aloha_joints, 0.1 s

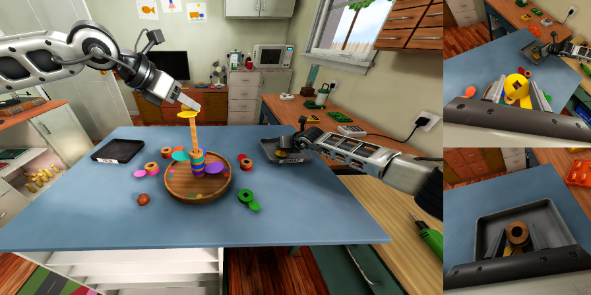R joints 77 28 -91 57 -124 33 37, 726 -194 37, 75 13 -64, 17 -98 0, 45. L joints 116 60 -97 111 -83 51 14, 512 155 287, 58 -50 -65, -65 -76 0, 49. Torso joints 361. Base. Head 8 36. Camera 127 12 430, 80 11 -59, 14 -99 0
[2.020, 1.041, -1.684, 1.929, -1.446, 0.898, 0.238, 0.45, 1.345, 0.487, -1.585, 0.993, -2.170, 0.575, 0.652, 0.41, 0.361, 0.000, 0.000, 0.000, 0.140, 0.630]

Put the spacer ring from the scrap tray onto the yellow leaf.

[1.994, 1.052, -1.692, 1.942, -1.461, 0.873, 0.229, 0.38, 1.345, 0.488, -1.585, 0.993, -2.169, 0.575, 0.652, 0.36, 0.361, 0.000, 0.000, 0.000, 0.140, 0.630]
